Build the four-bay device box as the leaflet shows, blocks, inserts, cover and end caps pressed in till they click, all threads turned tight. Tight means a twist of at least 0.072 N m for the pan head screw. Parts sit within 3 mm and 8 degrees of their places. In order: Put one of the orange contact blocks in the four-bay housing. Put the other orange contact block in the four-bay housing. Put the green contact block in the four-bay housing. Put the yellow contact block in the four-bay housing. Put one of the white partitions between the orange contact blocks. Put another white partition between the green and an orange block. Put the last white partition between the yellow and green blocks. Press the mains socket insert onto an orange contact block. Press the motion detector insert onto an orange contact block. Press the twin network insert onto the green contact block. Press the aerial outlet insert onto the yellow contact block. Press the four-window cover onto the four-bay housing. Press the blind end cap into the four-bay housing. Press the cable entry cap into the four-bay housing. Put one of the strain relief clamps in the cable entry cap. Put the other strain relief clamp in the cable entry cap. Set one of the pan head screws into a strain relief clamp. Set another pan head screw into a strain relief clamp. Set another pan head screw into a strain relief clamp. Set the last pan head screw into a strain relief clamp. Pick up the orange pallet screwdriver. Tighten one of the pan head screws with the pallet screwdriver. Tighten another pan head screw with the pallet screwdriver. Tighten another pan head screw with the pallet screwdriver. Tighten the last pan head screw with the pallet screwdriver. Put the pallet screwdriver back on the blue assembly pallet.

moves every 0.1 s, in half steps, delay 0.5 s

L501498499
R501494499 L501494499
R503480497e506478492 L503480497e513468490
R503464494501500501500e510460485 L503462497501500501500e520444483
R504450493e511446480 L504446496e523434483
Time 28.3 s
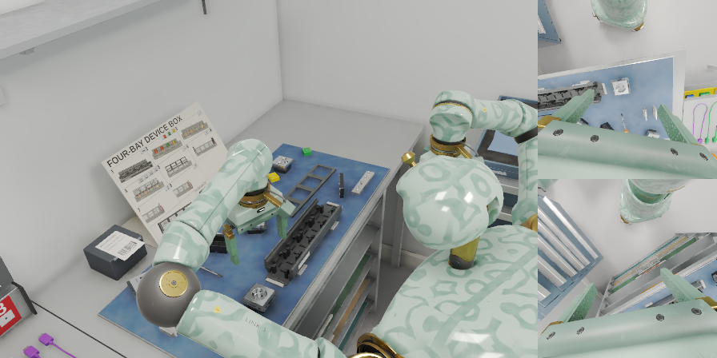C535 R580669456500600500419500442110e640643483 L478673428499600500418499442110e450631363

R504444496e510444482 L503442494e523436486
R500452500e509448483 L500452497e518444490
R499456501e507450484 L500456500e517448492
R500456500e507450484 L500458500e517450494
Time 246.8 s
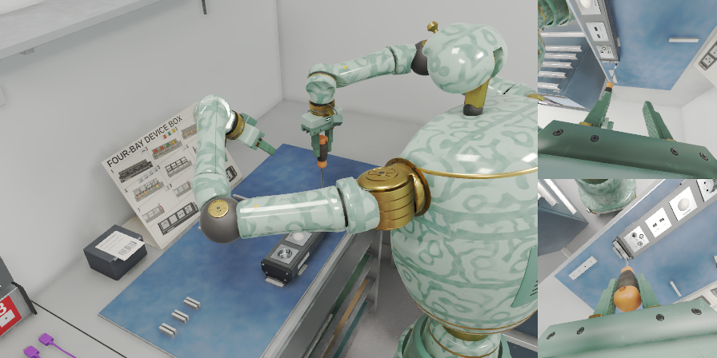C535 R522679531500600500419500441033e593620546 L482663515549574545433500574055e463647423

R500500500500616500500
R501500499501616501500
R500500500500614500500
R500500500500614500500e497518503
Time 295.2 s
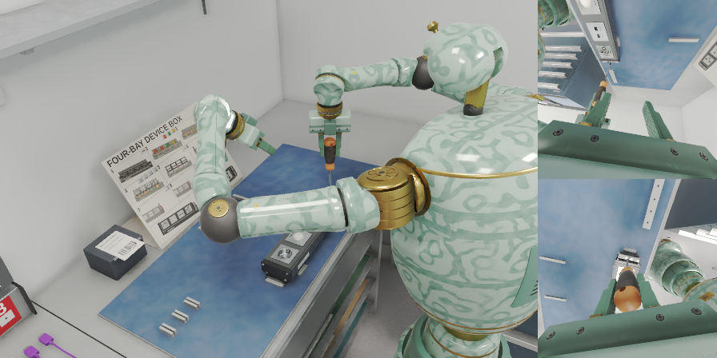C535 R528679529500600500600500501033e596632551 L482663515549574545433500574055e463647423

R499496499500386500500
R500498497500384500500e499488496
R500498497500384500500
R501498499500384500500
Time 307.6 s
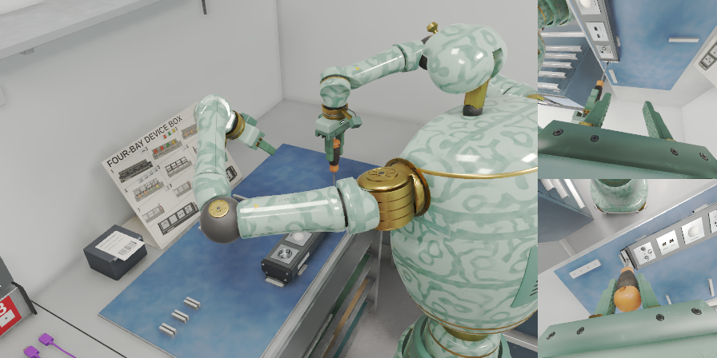C535 R531679526500600500429500430033e598618550 L482663515549574545433500574055e463647423

R501502501499618501500
R501502501499618501500e503522509
R500502500500618500500
R501502499500616500500
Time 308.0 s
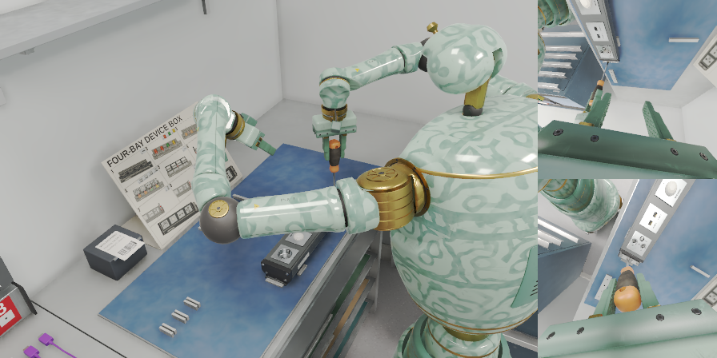C535 R530680526500600500400501494033e598620550 L482664515549574545433500574055e463647423

R503502500499616501500
R504502499499616501500
R503502500497618500500
R501502499499616499500
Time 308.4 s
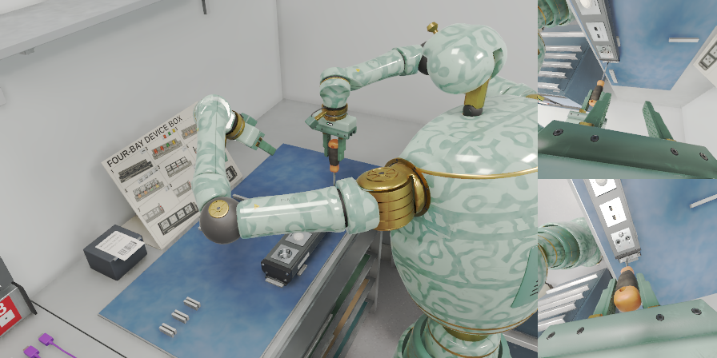C535 R530680527500600500429500570032e598622551 L482663515549574545433500574055e463647423

R501502499499616499500e499526504
R504502499497616500500
R504502499497616500500
R503502497497618500500
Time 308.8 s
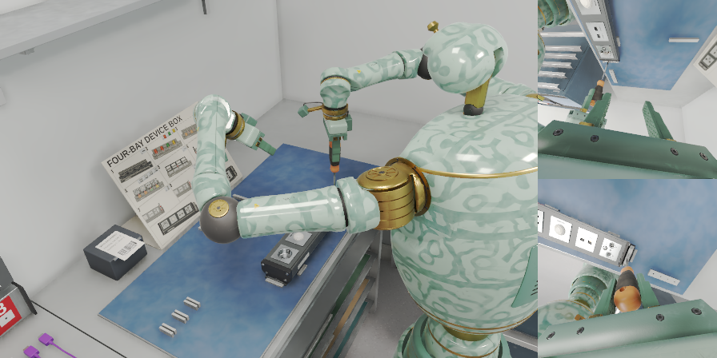C535 R531680527499600501505499600032e598625552 L482664515549574545433500574055e463647423

R501502496499616499500
R504502496497618500500
R504502493499616501500
R501502496497616500500e497534500
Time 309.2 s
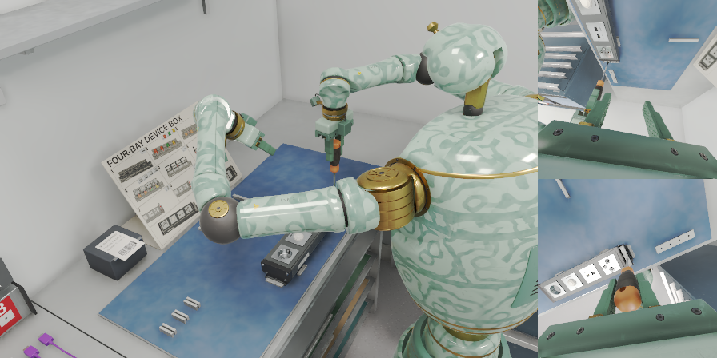C535 R531680527500600501577500564032e598630553 L482664515549574545433500574055e463647423

R500502494497616500500
R500502494497608500500
R503502497496570501500
R503502497496528501500
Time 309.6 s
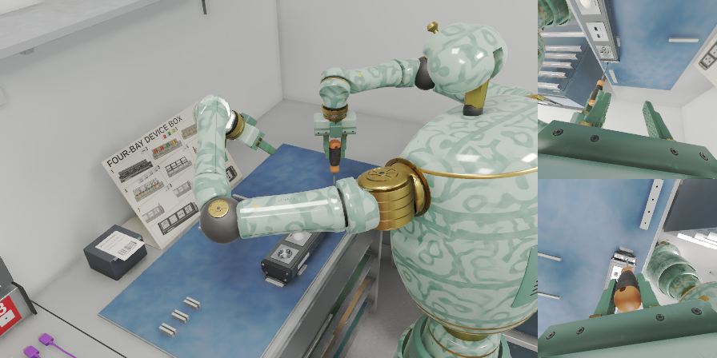C535 R531680527500600501600500495032e598634553 L482663515549574545433500574055e463647423

hold
hold
R500494497
R501490496497492500500
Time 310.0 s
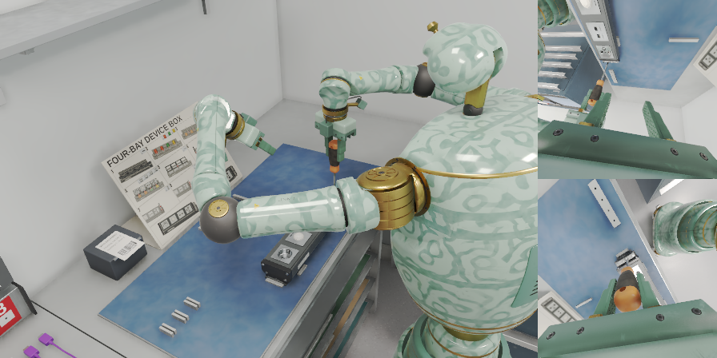C535 R531680527501600502557501418032e596639552 L482663515549574545433500574055e463647423

R501488499497454500500
R501494499500412500500
R501498501500390500500
R501498501500386500500
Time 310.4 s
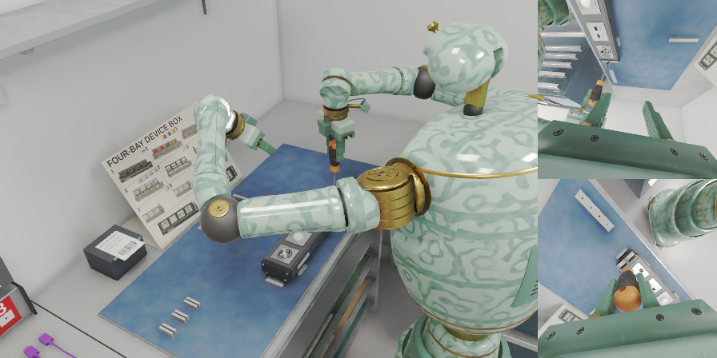C535 R531680527500600501546501411032e597640553 L482663515549574545433500574055e463647423

R501498501500386500500e503480500
R499498501500384500500
R499498501500386500500
R499498501500386500500
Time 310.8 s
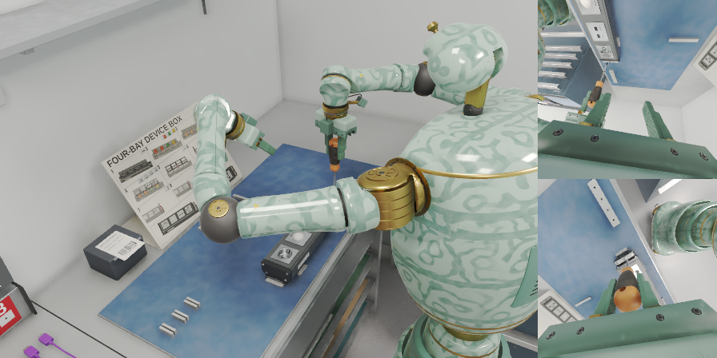C535 R531678526500600500572500431033e597637553 L482663515549574545433500574055e463647423

R500498500501384501500
R500498497501384501500
R499498499500384500500e500488497
R500498500500386500500
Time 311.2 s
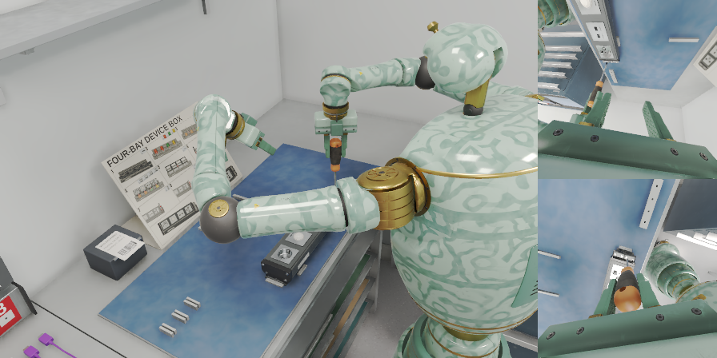C535 R531679527500600500600500497033e598632553 L482663515549574545433500574055e463647423

R500498500500386500500
R500498500500386500500
R501498499500384500500
R499498499500386500500
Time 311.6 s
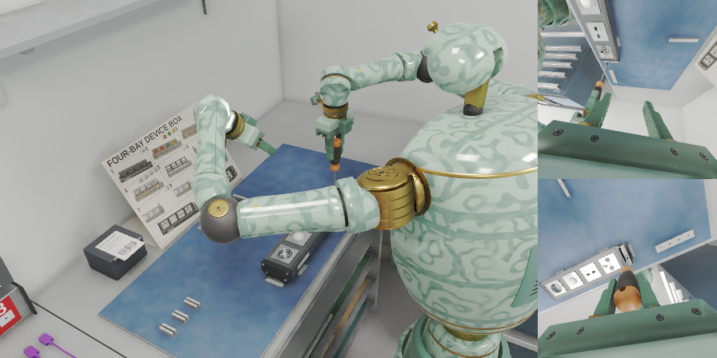C535 R531679527500600500561500579033e598627552 L482663515549574545433500574055e463647423

R499498496501384499500
R500498497500384500500
R501498499500386500500
R503498500500386500500
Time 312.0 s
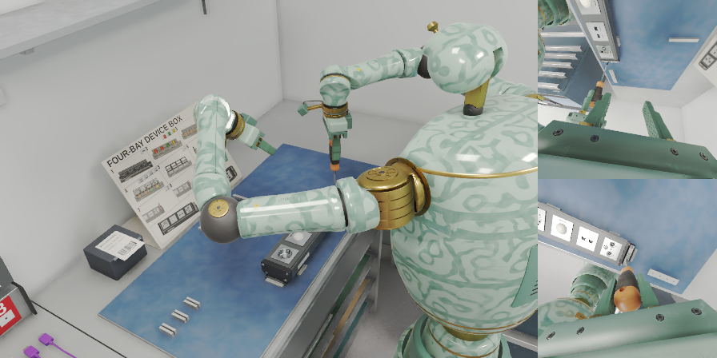C535 R531679527500600500483500598033e598624552 L482663515549574545433500574055e463647423

R503498500500384500500e497494497
R501498499500384500500
R503498497500386500500
R501498496501392499500
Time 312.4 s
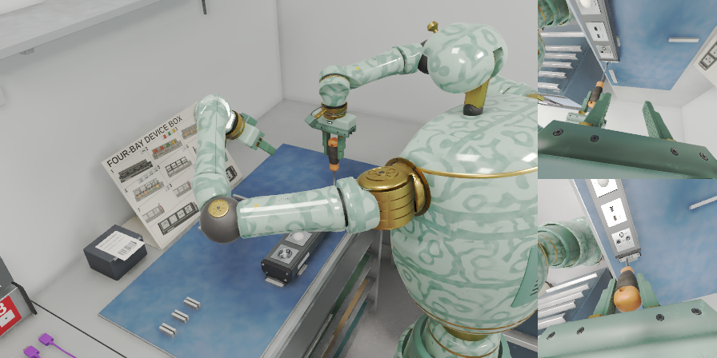C535 R530679526500600500415500553033e598620550 L482663515549574545433500574055e463647423

R500506497501430499500
R501512499500480500500
R503510503499542501500
R503506503499590501500
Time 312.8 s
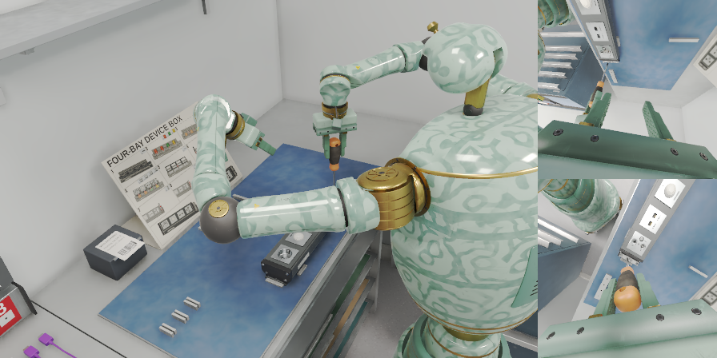C535 R530679526500600500404500473033e599619550 L482664515549574545433500574055e463647423

R500506500500612500500
R499506499501618499500e494520503
R499502499500616500500
R501502501499616501500
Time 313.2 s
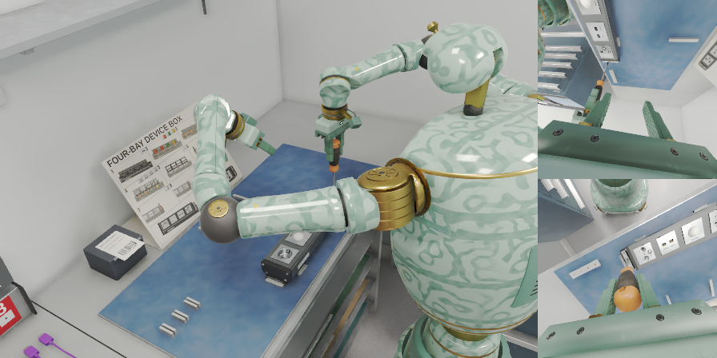C535 R531679526500600500429500430033e598618549 L482663515549574545433500574055e463647423

R501502501499618501500
R501502501499616501500
R501502499500616500500
R503502500499616501500
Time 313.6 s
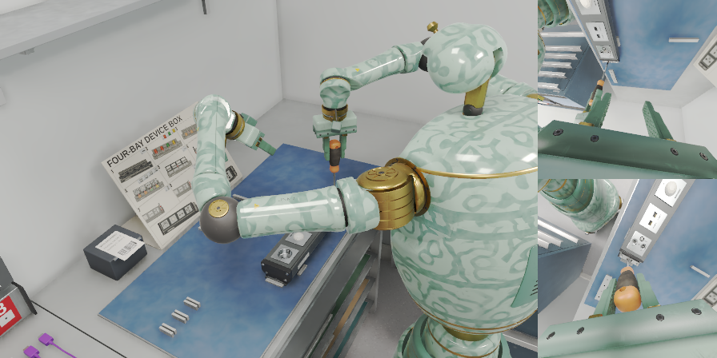C535 R530680526501600500400501494032e598620550 L482664515549574545433500574055e463647423

R504502499499616501500
R503502500497616500500
R503502500497616500500
R504502499497616500500e496526504
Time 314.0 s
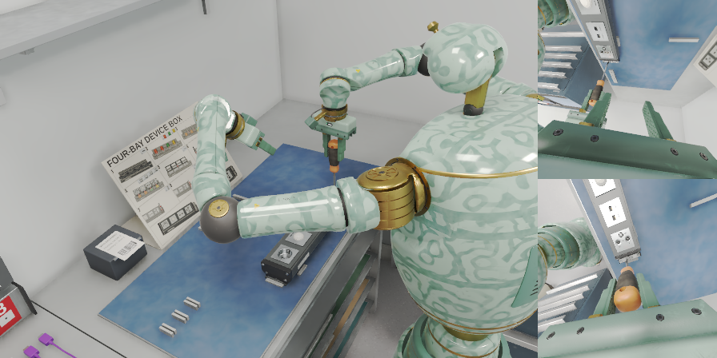C535 R530680527500600500429500570032e598623551 L482663515549574545433500574055e463647423

R504502499497616500500
R503502497497616500500
R503502497497618500500
R504502496497616500500
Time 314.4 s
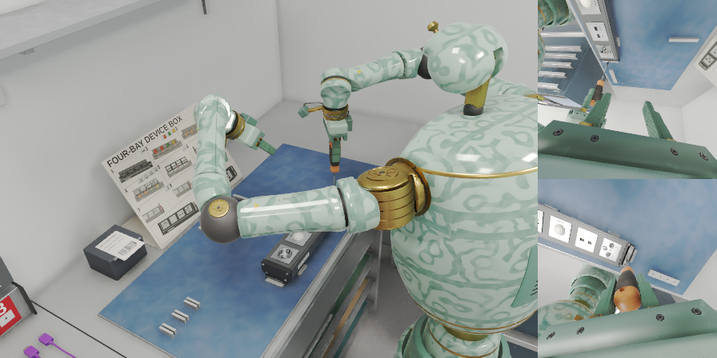C535 R531680527499600501504499600032e598625552 L482663515549574545433500574055e463647423

R501502496497616500500
R501502496497616500500
R504502496496616501500e497534503
R503502497496616501500
